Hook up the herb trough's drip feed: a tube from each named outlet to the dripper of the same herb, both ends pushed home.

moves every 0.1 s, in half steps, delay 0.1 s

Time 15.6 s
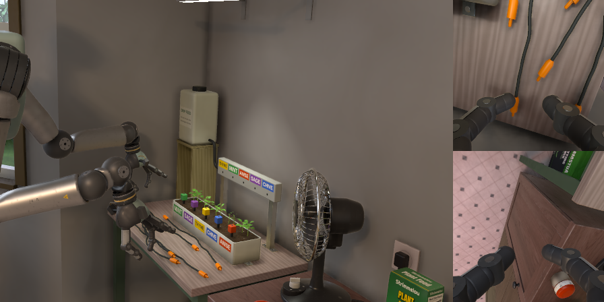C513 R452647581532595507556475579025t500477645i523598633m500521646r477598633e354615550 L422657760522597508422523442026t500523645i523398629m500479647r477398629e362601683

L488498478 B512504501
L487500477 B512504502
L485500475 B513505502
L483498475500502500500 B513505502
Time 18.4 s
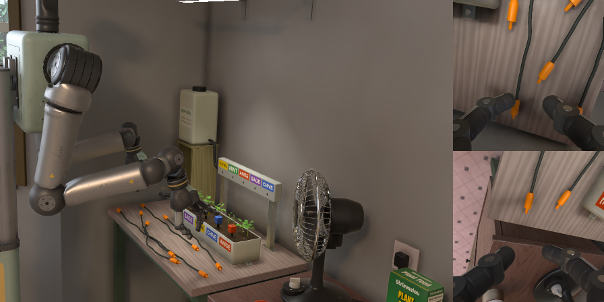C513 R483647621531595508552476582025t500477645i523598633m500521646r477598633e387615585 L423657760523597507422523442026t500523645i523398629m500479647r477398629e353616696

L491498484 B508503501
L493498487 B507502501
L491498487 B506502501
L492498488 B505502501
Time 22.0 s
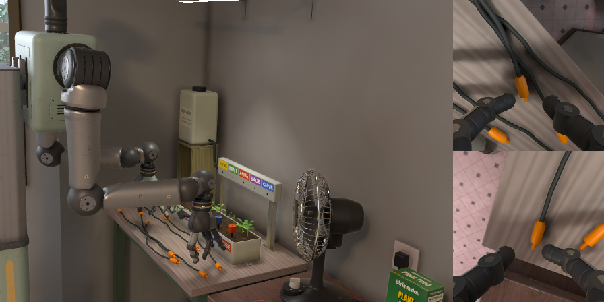C513 R489670627501600491555507584025t500477645i523598633m500521646r477598633e409617594 L432670726495600508405493531026t500523645i523398629m500479647r477398629e347615710

hold
hold
hold
L508516500501504499500
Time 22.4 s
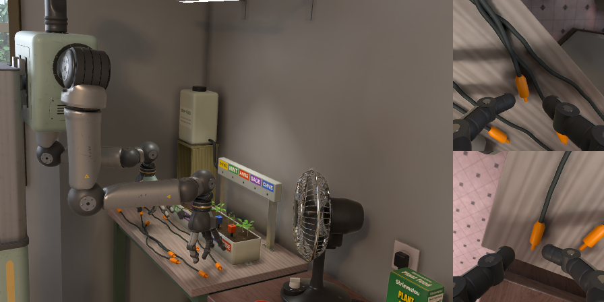C513 R489670628501600491555507584025t500477645i523598633m500521646r477598633e409617594 L432670726495600508405493531026t500523645i523398629m500479647r477398629e347615710

L517534504501506499500
L517542504500506500500
L515542502
L513534499
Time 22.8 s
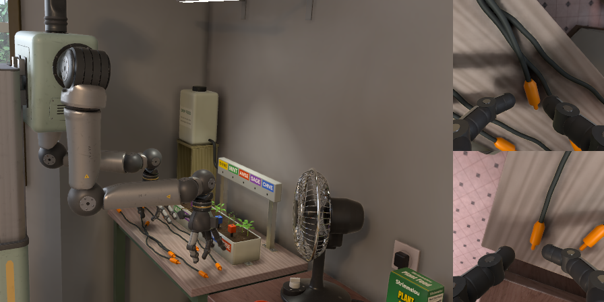C513 R489670627501600491555507584025t500477645i523598633m500521646r477598633e409617594 L435678727496600508406493535026t500523645i523398629m500479647r477398629e350616707

L510524496501502499500
L513514496
L516504496
L511500498
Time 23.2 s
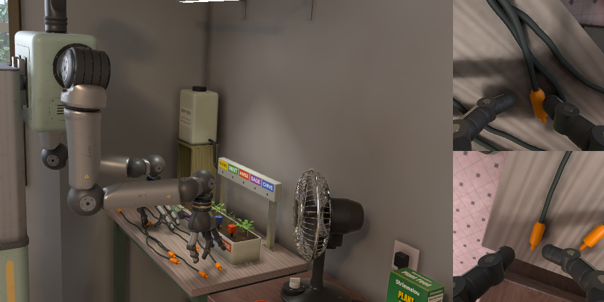C513 R489670627501600491555507584025t500477645i523598633m500521646r477598633e409617594 L439682726496600509407493535026t500523645i523398629m500479647r477398629e354616704

hold
hold
hold
R503514503499502499500t500502500m500499500 L494500500499500499500m500501500
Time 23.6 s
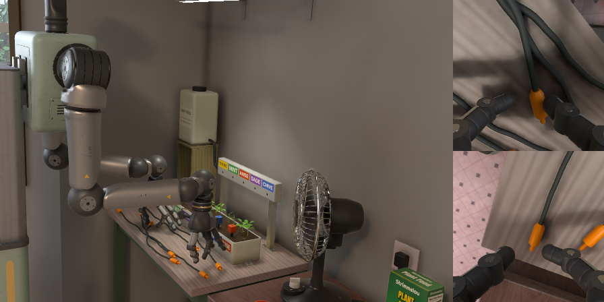C513 R489670627501600491555507584025t500477645i523598633m500521646r477598633e409617594 L440682726496600509407493535026t500523645i523398629m500479647r477398629e355616704

R507532507499506499500t500503499m500497499 L491500502499502499500t500496499i500501501m500507498r500501501
R508540509t500508498i500503498m500489497r500503498 L491500502t500495498i500504504m500509497r500504504
R507540507501504499500t500501500i500505496m500501500r500505496 L491500502499502501500t500494498i500506505m500509497r500506505
R503536503t500505499i500503497m500495499r500503497 L493504501499502501500t500500501i500499499m500496502r500499499
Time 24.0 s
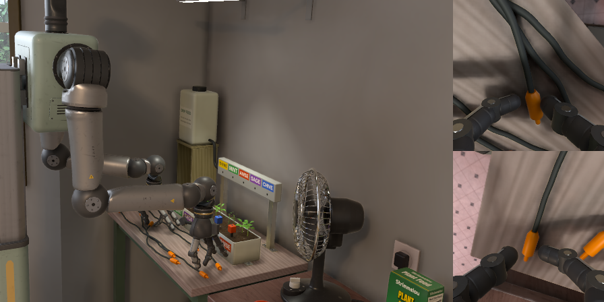C513 R490677629502600490557507582015t500482644i523599632m500515645r477599632e413617591 L439683727497600508407494536016t500520644i523400631m500486645r477400631e354616703

R500530500t500497501i500503497m500504502r500503497 L494506500m500494502
R499522499 L496506498m500494502
R497512500i500503497r500503497 L497506500m500495502
R497506500 L497506500m500494502
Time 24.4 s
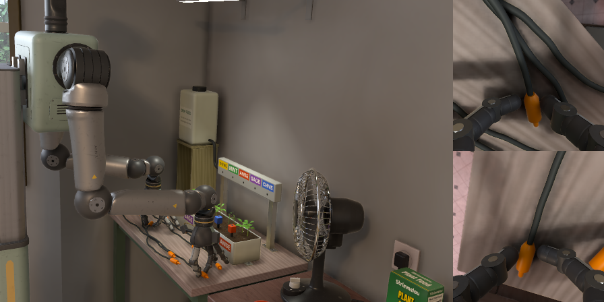C513 R491683630502600491558506581017t500481645i523600632m500516645r477600632e416617588 L438683727497600508407494537018t500521645i523398630m500485645r477398630e354616703

Rm500504502 Lm500493503
Ri500503498m500505502r500503498 Lm500492503
Rt500503500i500503497m500501502r500504497 Lt500496500m500499502
Rt500505500i500503497m500499502 Lt500495500m500501502
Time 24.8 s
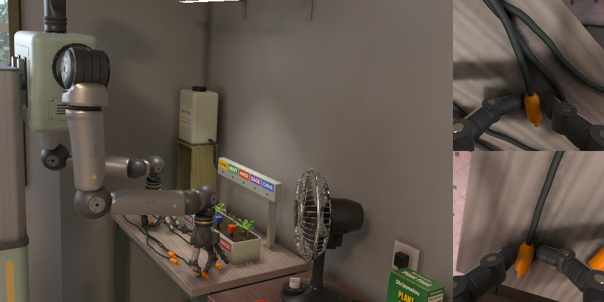C513 R491683630502600491558506581018t500480645i523600631m500515645r477600631e416616588 L438683727497600508407494537018t500521645i523398630m500485645r477398630e354616702

Lt500495500
Rt500505500m500498501 Lt500495500m500502502
Rt500501500m500501501 Lt500499500m500499502
Rt500511495i500497502m500485494r500499500 L494508500t500489495i500502502m500514494r500502502
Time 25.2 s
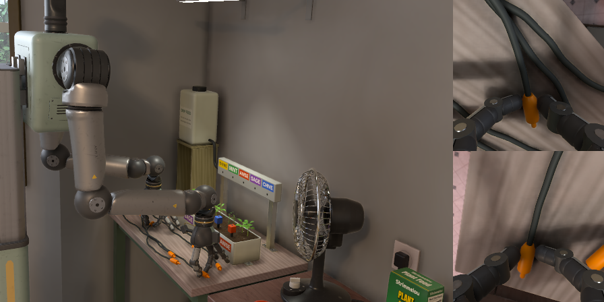C513 R491683630502600491558506581012t500483645i523602629m500514645r477601631e416617588 L438683727497600508407494537012t500517645i523398630m500487646r477398630e354616702

Rt500522489i500494505m500469483r500497503 Lt500478489i500506505m500530483r500506505
Rt500529483i500494505m500460473r500494505 Lt500470482m500540472
Rt500529483i500494505r500494505 Li500506505m500538473r500506505
Ri500494505r500494505 Lt500472484i500506505m500538474r500506505
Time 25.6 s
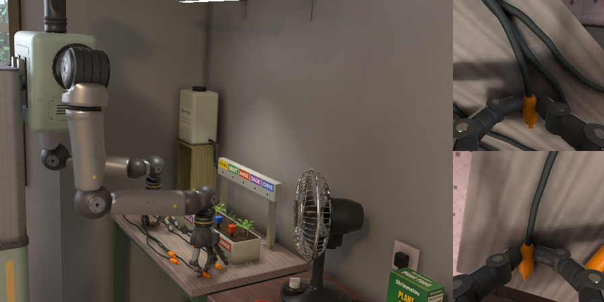C513 R491683630502600491558506581007t500486644i523598633m500511644r477596635e416617588 L438684727497600508407494537007t500514644i523403634m500489644r477403634e354616702

Rt500528484i500494505r500495504 Li500507505r500507505
Ri500493505
hold
Rr500498501 Li500505503r500505503
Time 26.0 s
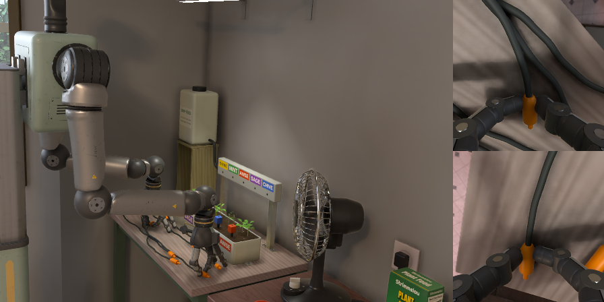C513 R491683630502600491558506581007t500486644i523596635m500511644r477590639e416617588 L438684727496600508407494537007t500514643i523410639m500489644r477410639e354616703

hold
Ri500493505 Li500506503r500505503
R497498497 L499498499
R497490497 L499488499i500506503r500503502
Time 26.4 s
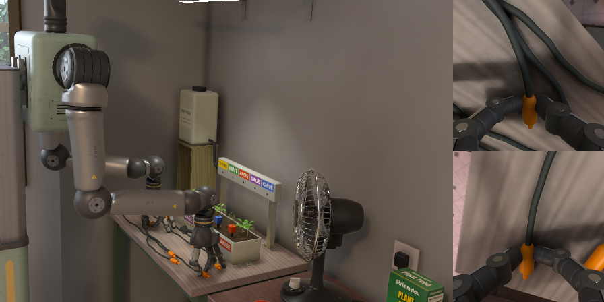C513 R491683630502600492558505581007t500486644i523595635m500511644r477585643e416617588 L438684727497600508407494537007t500514643i523412640m500489644r477415642e354616702

R496474498497500500500 L500472497501498499500i500507504
R494456503497498497500i500493504 L503454494502492496500i500507503
R494444508495492491500i500494504 L506448489500482494500r500499499
R495438513492488486500i500494503 L511450485499474490500
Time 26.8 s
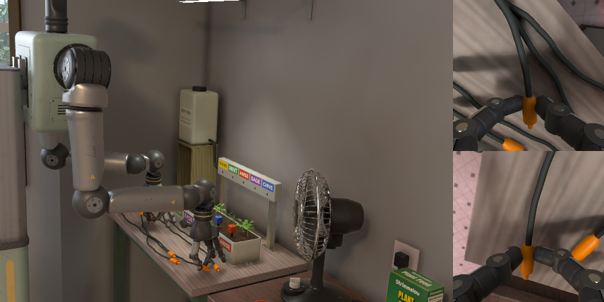C513 R490677630504599490557506582007t500486644i523587641m500511644r477584643e414617589 L439677726498600508406496533007t500514643i523421644m500489644r477417643e353616705

R494436514492484483500 L515452481499470487500e506496519
R492436515492482480500 L518452478501466486500r500502501e508496523
R494438517492480477500i500496502 L518456478499464487500
R494438517494480476500 L518456478498464486500
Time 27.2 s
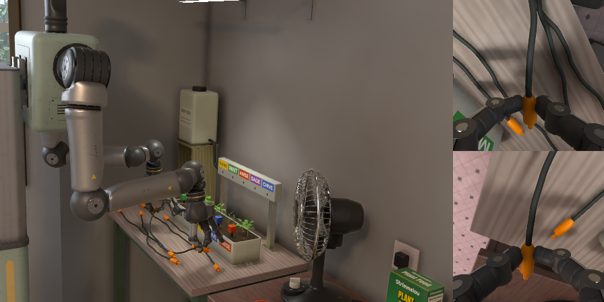C513 R490663633520597486547503588007t500486644i523582643m500511644r477584643e415616582 L443666722506599508401505509007t500514643i523422645m500489644r477417643e353616709

R492440515495480477500e524490461 L517456477498466486500
R492444512498480477500e524490464 L515458478498466486500
R495444515501480477500e531486460 L516458479496464484500
R496444517501480477500e540484461 L519458477496466484500
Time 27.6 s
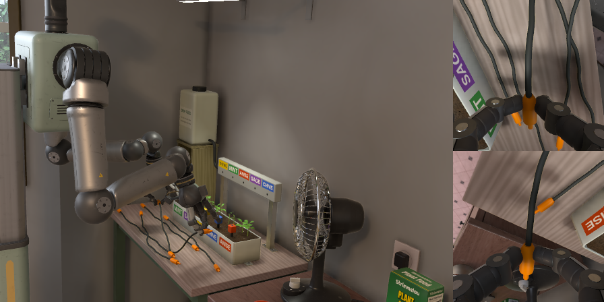C513 R489650637540591488533498595007t500486644i523579645m500511644r477584643e420614572 L447657717515598509403516482007t500514643i523422645m500489644r477418644e354615714

R501448518502480479500 L519460477496468484500
R505450520502478479500 L522464477495466483500
R506452521504478478500 L525466477494466481500
R509454524505476479500 L527468476495468480500
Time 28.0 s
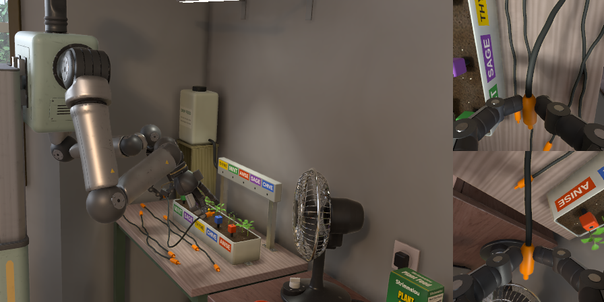C513 R490638641556583497516493598007t500486644i523579645m500511644r477584643e430609564 L452648712525596511414527458007t500514643i523422645m500489644r477418644e357613720

R514458528505476482500 L528472474495468480500
R520462531506476483500 L527474476494470479500t500473485m500539473r500501500
R524464535506474486500 L529476476492470477500
R530468538505472487500 L531480474492470477500r500502500
